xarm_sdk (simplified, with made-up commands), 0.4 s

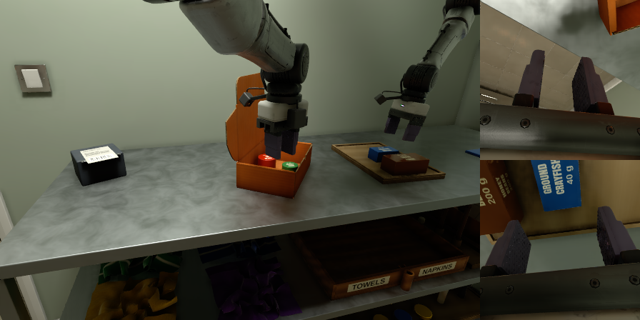R 35 -306 100, 7 16 -98, 91 -41 0, 73. L 39 215 151, 1 0 -100, 1 -100 0, 33. Base. Camera -359 606 347, 76 -54 -37, -58 -81 0
right.set_servo_cartesian([35.4, -305.8, 99.8, 179.9, -10.1, 65.6])
right.set_gripper_position(662)
left.set_servo_cartesian([39.2, 215.1, 151.3, 179.9, -0.4, 0.4])
left.set_gripper_position(297)
base.move(0.0, 0.0, 0.0)

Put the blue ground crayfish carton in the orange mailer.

right.set_servo_cartesian([40.8, -295.5, 92.6, 179.8, -10.1, 65.2])
left.set_servo_cartesian([39.7, 216.0, 151.6, 180.0, -0.4, 0.4])
base.move(0.0, 0.2, 0.0)
